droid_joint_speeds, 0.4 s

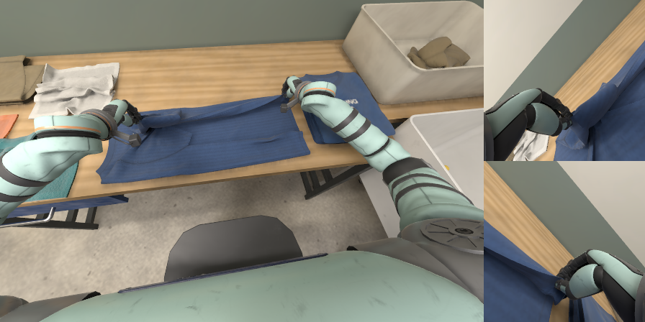R joints 36 49 -27 108 34 -71 69, 608 -256 851, 37 0 -93, 93 -1 37, 0, tips 14 38 102, 19 48 105, 6 46 105. L joints 34 63 -26 135 52 -94 90, 495 236 910, 30 0 -95, -95 1 -30, 0, tips 13 -42 102, 19 -49 106, 5 -41 102. Torso joints 195. Base. Head -9 54. Camera 157 -11 1292, 41 -9 -91, -15 -99 3

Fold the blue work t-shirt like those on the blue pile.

[-0.17, -0.02, 0.01, 0.09, -0.25, 0.13, 0.05, 1.00, 0.000, 0.000, 0.000, 0.000, 0.000, 0.000, 0.000, 0.000, 0.000, -0.41, -0.03, -0.09, 0.16, -0.53, 0.19, 0.04, 1.00, 0.000, 0.000, 0.000, 0.000, 0.000, 0.000, 0.000, 0.000, 0.000, 0.000, 0.000, 0.000, 0.000, 0.00, 0.00]
